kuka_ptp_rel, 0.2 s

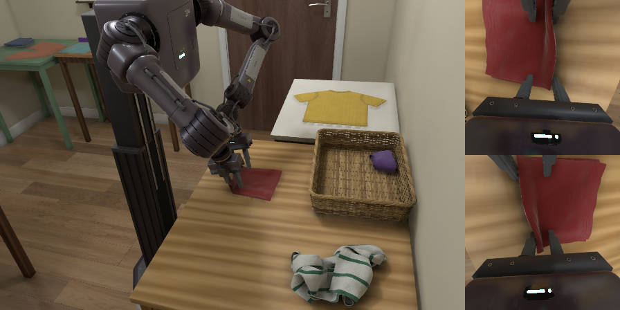R joints 58 23 -120 109 -41 -54 70, 261 -22 22, 25 13 -96, 97 0 25, 24. L joints 59 39 -126 117 -23 -54 50, 252 93 22, 25 -13 -96, -97 -1 -25, 40. Torso joints 823. Base. Camera 620 -1000 820, -29 79 -54, 95 30 -8

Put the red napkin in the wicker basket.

R: PTP_REL {A1 0.00, A2 -0.01, A3 -0.05, A4 -0.03, A5 0.09, A6 0.01, A7 -0.05}
L: PTP_REL {A1 1.31, A2 -0.08, A3 0.28, A4 0.29, A5 -2.00, A6 0.75, A7 1.78}
